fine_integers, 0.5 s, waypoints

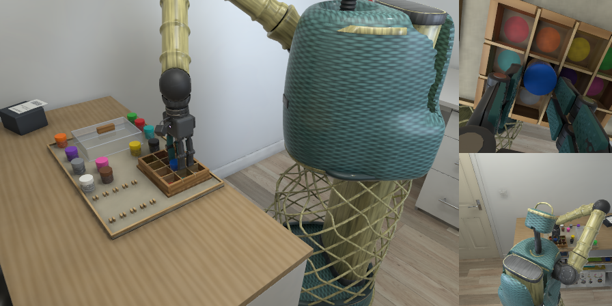R 541 119 66, 0 0 -100, 55 -84 0, 43. Base. Camera 494 992 623, -10 -84 -53, -99 11 2
54092,11926,6585,-30087,-9020,-54,4329,0,0,0

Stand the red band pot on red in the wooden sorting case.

55414,9088,11324,-30042,-9153,-85,5132,0,1,-2
